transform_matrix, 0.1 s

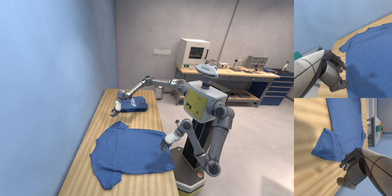R 746 -428 128, 57 -34 -75, 10 93 -34, 30, tips 15 28 134, 25 74 135, 6 74 135, -11 74 131. L 499 171 182, 3 -5 -100, -100 0 -3, 30, tips 15 -27 134, 25 -74 135, 6 -74 135, -11 -74 131. Base. Camera 957 674 963, -41 -76 -50, -90 43 7
right matrix: -0.818 0.104 0.566 0.746 -0.114 0.935 -0.336 -0.428 -0.564 -0.339 -0.753 0.128; gripper: 0.030; thumb: 0.015 0.028 0.134; index: 0.025 0.074 0.135; middle: 0.006 0.074 0.135; ring: -0.011 0.074 0.131
left matrix: 0.000 -0.999 0.033 0.499 -0.999 -0.001 -0.053 0.171 0.053 -0.033 -0.998 0.182; gripper: 0.030; thumb: 0.015 -0.027 0.134; index: 0.025 -0.074 0.135; middle: 0.006 -0.074 0.135; ring: -0.011 -0.074 0.131
base: 0.000 0.000 0.000

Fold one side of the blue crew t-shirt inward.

right matrix: -0.909 0.191 0.370 0.717 0.094 0.960 -0.265 -0.431 -0.405 -0.206 -0.891 0.119; gripper: 0.031
left matrix: 0.000 -0.999 0.032 0.499 -0.999 -0.001 -0.054 0.171 0.054 -0.032 -0.998 0.182; ring: -0.011 -0.075 0.131
base: 0.000 0.000 0.001
